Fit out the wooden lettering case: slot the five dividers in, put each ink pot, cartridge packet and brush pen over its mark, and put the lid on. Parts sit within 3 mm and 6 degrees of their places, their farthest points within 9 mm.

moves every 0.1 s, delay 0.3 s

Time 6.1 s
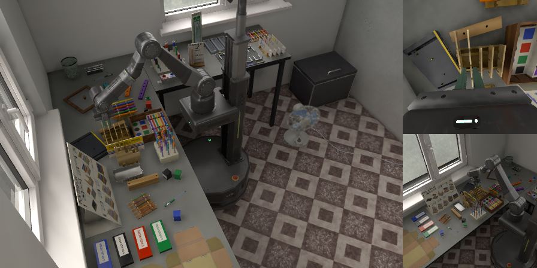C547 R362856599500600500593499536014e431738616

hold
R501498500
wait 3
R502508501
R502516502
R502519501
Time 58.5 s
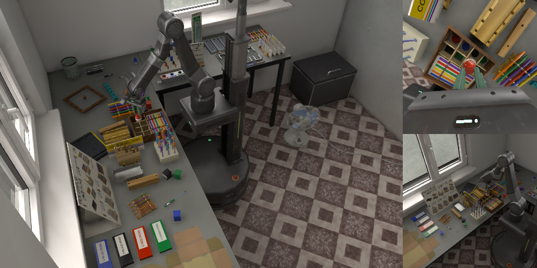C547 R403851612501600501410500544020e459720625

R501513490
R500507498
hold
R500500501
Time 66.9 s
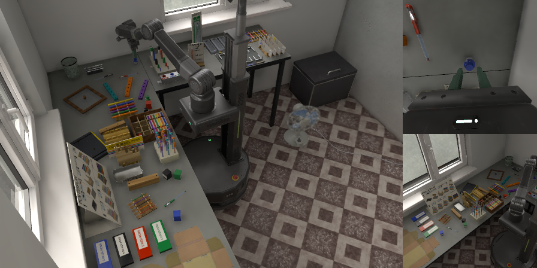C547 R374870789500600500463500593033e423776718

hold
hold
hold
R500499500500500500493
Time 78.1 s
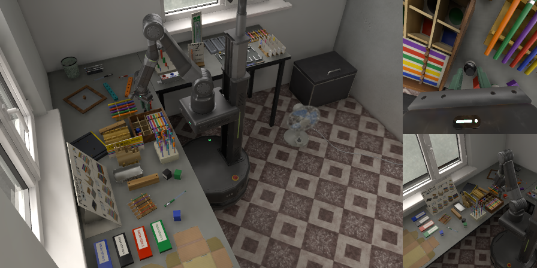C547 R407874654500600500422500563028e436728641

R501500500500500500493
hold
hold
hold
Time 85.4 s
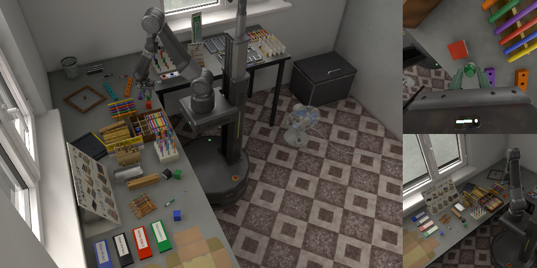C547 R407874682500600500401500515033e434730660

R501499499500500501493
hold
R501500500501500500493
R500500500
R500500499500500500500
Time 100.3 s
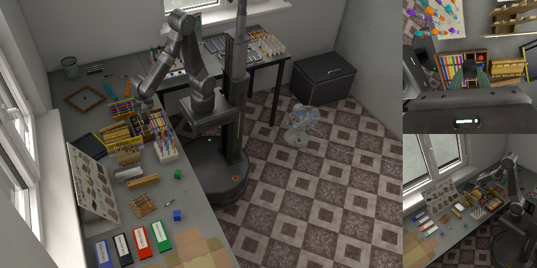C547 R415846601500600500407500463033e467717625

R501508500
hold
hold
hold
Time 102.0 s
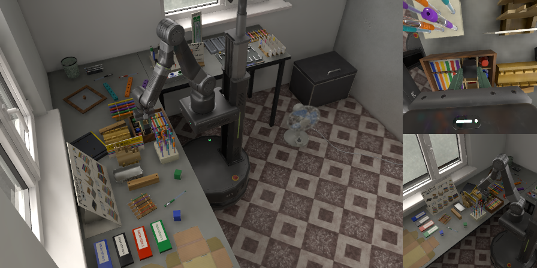C547 R415862601500600500407500463033e457723617

R501514501
R500509501500500501505
hold
R501500500500500500500
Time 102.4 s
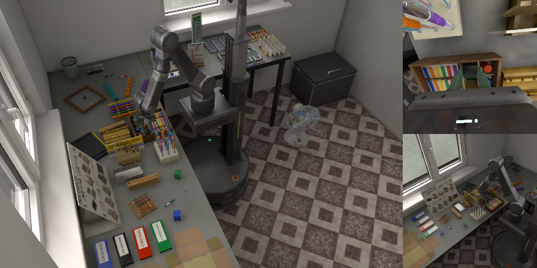C547 R415871601500600500407500463033e451727611

hold
hold
hold
hold
hold
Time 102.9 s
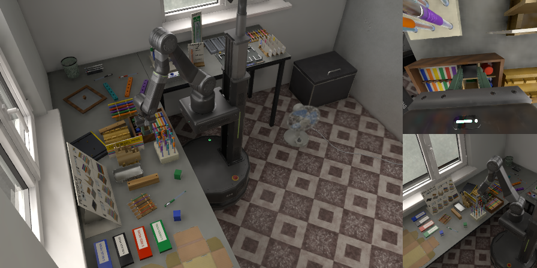C547 R415872601500600500407500463033e451728610

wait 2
R501491501
R501479501
R502464499500501500500
R503452496
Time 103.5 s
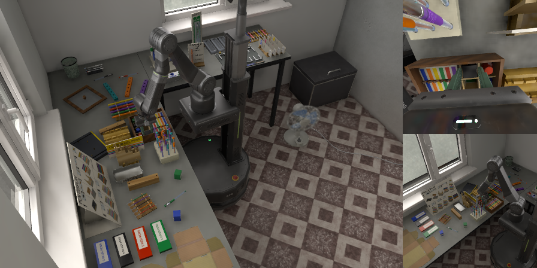C547 R415871601500600500407500463038e452727611

R507447491500502500500
R511449485500504500508
R517456475500506500500
R522463467500508500500
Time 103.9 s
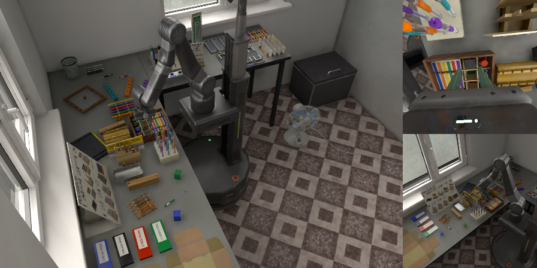C547 R416852599500600500406500465038e466718622

R526475461500510500500
R529486457500511499500
R530495454500511499500
R531500453499511500500
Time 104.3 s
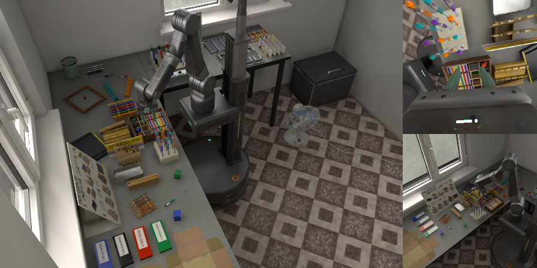C547 R425836586499600500403499476046e478714628

R531502453499511500500
R531502454499511499500
R531503454500511499500
R530505454499511499500
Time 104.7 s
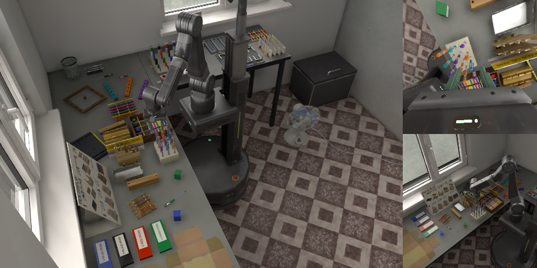C547 R438835566499600500400499492046e482716621

R530511455499511500500
R528518457499511500500
R525529463500509499500
R520538470499507499500
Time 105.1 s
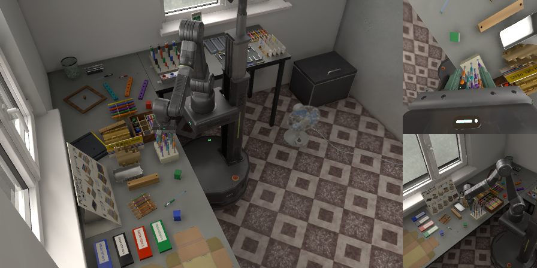C547 R451837546499600500400499509046e484719609

R514545479499505500500
R508547488499503500500
R504540495
R501530499499501500500
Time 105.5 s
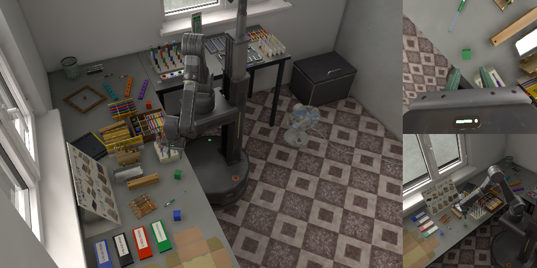C547 R460853532500600501402500520046e486728592

R500517501
R500508501
R500502501
hold
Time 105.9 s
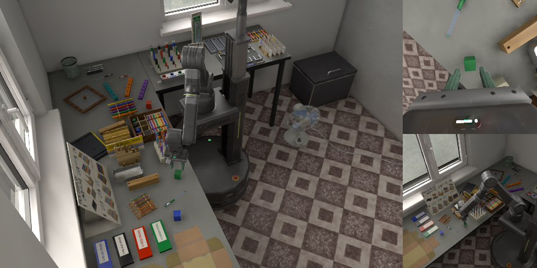C547 R461866531500600500402500522046e485734582

hold
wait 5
R499504501
R499510501
R500513501500499500500
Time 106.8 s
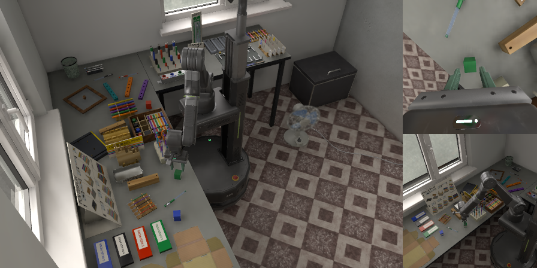C547 R461867531500600500402500522046e485735582

R500513501
R500510501
R500507501
hold
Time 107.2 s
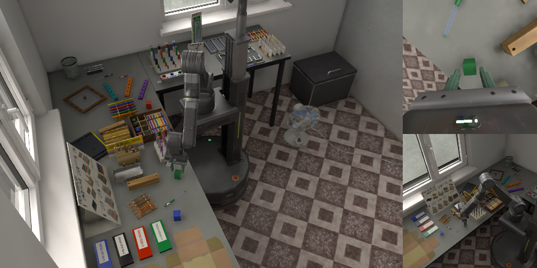C547 R461872531500600500402500521046e484737579

hold
R500499500500500500497
hold
hold
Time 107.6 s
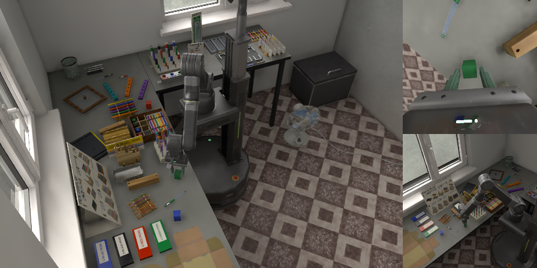C547 R461874531500600500402500521046e484739577

R500499501500500500497
R500499502500500500497
R500499501500500500497
R500499501500500500497
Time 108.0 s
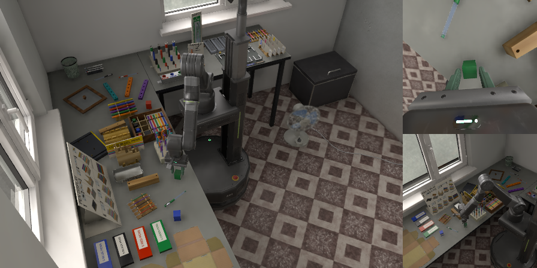C547 R461874530500600500402500521041e484739577

R500500501500500500497
R500500501500500500497
R500499501500500500497
R500499501500500500497
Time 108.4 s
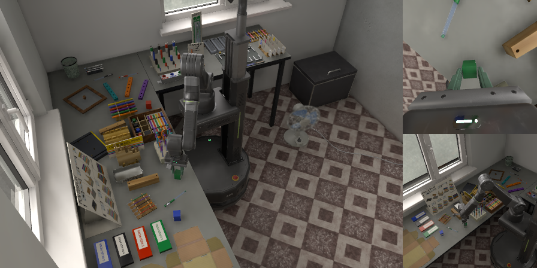C547 R461874530500600500402500521035e484739577

hold
R500499501499500500497
hold
R500499501500500500500
R500499501500500500497
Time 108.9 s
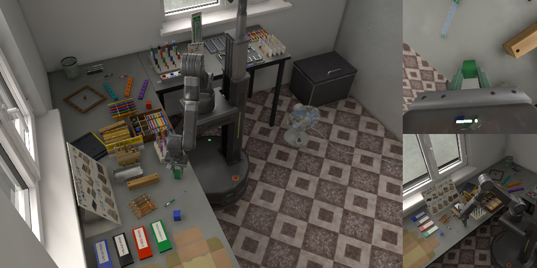C547 R461874531500600500402500521033e484739577

hold
R501498501
R501490500
R500480501
R500466502
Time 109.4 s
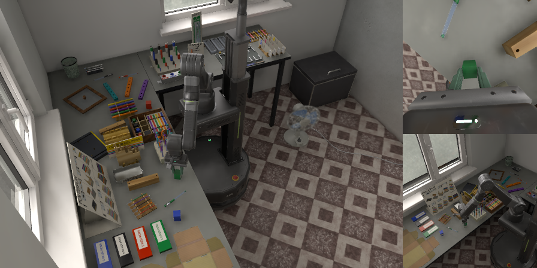C547 R461874531500600500402500521033e484739578

R499455502
R498448504500499500500
R496447507
R493447512500498500500
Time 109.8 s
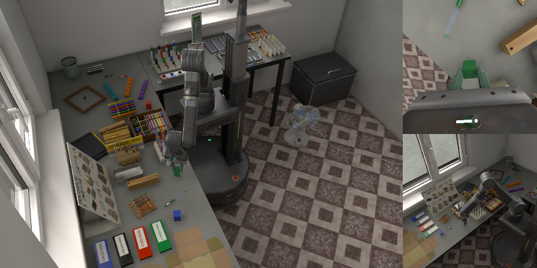C547 R461863531500600500402500521033e485732586

R489449518500496500500
R484456526500495500500
R480464533501493500500
R476475540501492500500
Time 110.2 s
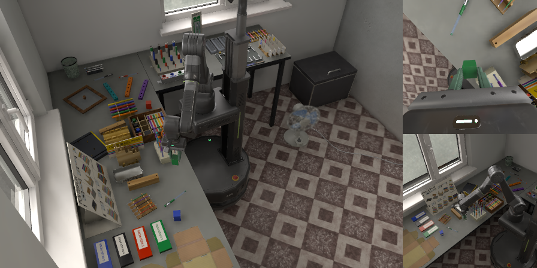C547 R458841534500600500402500518033e486722603

R473485545500491500500
R472493547500491500500
R471498547500490500500
R471500547501490500500
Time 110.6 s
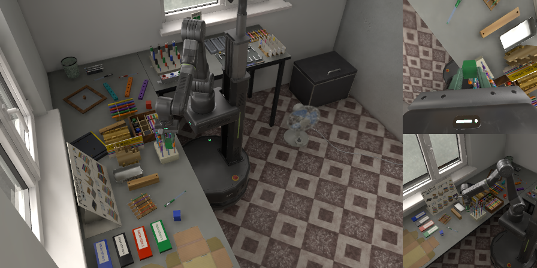C547 R449827549500600500400500508033e485716619

R471500547501491501500
R471500547500491501500
R471501547500490500500
R471501547500490500500
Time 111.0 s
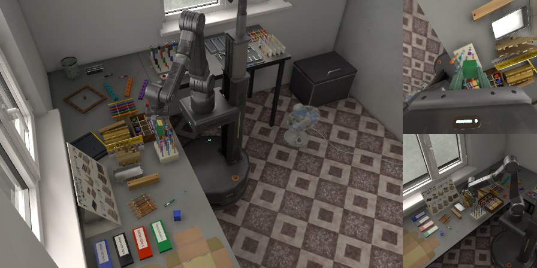C547 R437826569501600500400501493033e484713629

R471503547501490501500
R471509546501491501500
R472517543501491501500
R476529537500492500500
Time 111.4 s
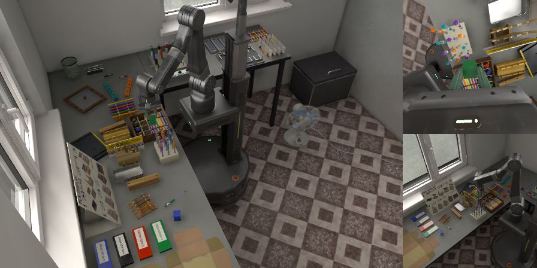C547 R425827589501600499402500479033e483713636

R481539531500494500500
R486546522501496501500
R492547513501497501500
R497539506
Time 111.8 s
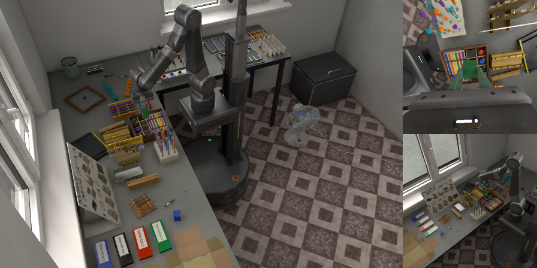C547 R414836606501600499406500467033e474714633

R499528502
R500517501
R500508500
R501503500
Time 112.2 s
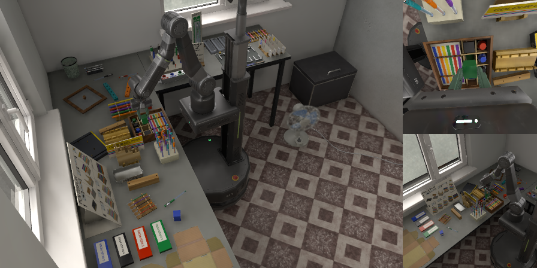C547 R411854612500600500407500464033e460719626

hold
hold
hold
hold
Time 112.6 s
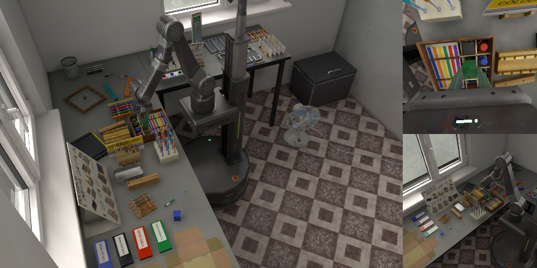C547 R411858612500600500407500464033e458720624

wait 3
R501506500
R501513500
R501519500
R500522501
R500522501
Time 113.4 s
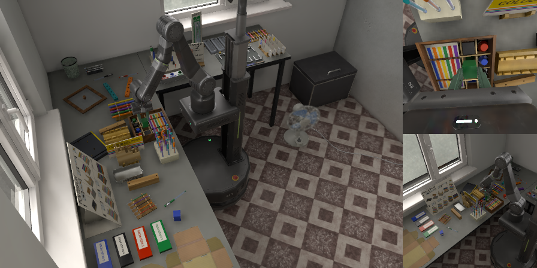C547 R411859611500600500407500464033e456721623

R501519500
R501514500
R501509501500500500505
hold
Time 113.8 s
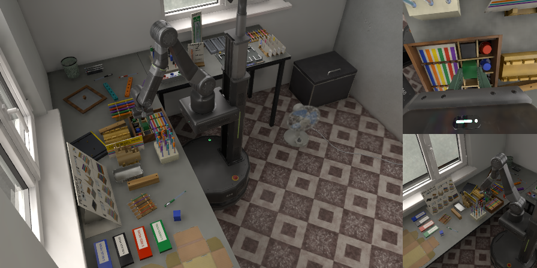C547 R411869612500600500407500464033e449726617

hold
hold
R500500500
hold
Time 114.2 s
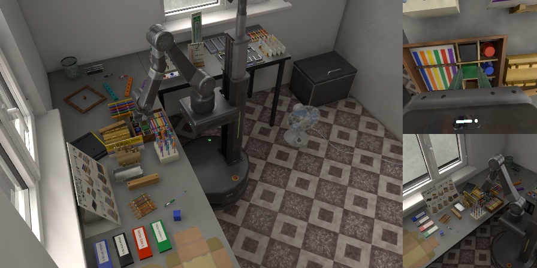C547 R411872612500600500407500464036e447728616

hold
R500491500
R500483503
R500478519500503500500
R500479537500506500508
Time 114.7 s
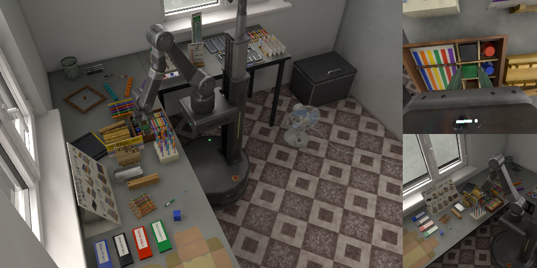C547 R411871611500600500407500464038e448727617

R499484548500507500500
R499491552500508500500
R499494553500509500500
R499496554500509500500
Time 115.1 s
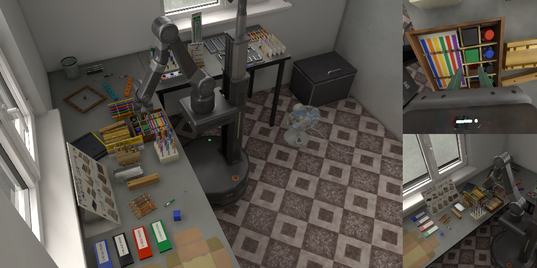C547 R411862625500600500405500470038e453722628

R499498554501508500500
R499500554501508500500
R499502552501508500500
R499506548501508501500
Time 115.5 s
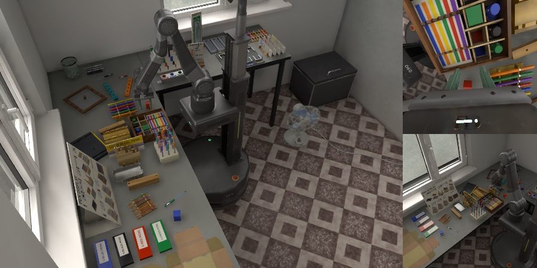C547 R410861647500600499401500483046e452720640

R499511534501506501500
R499514519501503500500
R500512508
R500508502
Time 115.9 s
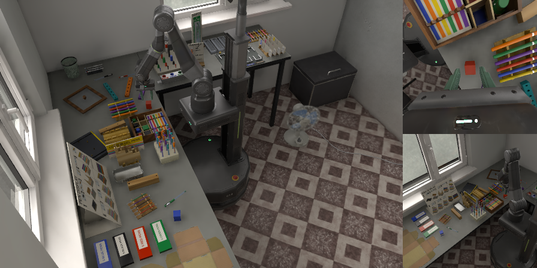C547 R410863667500600499400500494046e448722650

hold
hold
hold
hold
